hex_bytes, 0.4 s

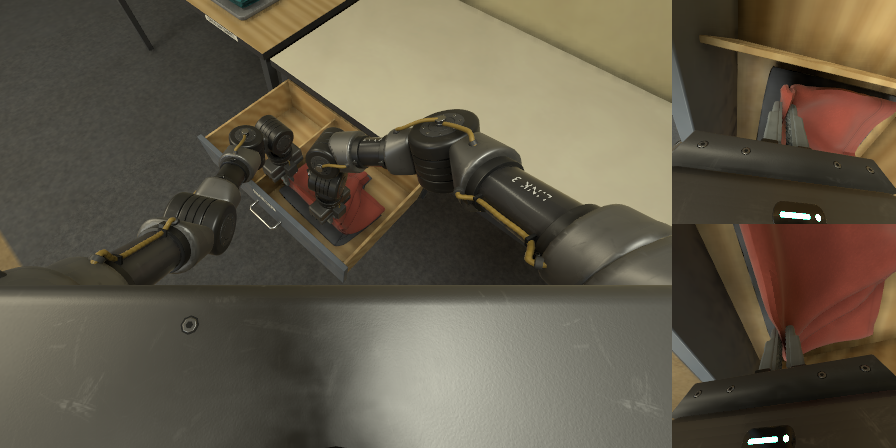R -13 763 362, 3 100 2, 69 -3 72, 7. L -148 764 491, 2 100 2, 69 -3 72, 7. Base. Head 0 66. Camera 856, 0 91 41, 100 0 0

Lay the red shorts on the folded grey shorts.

8037A791A84280B804F058047A091B84E7F47FDF2C800800800800800
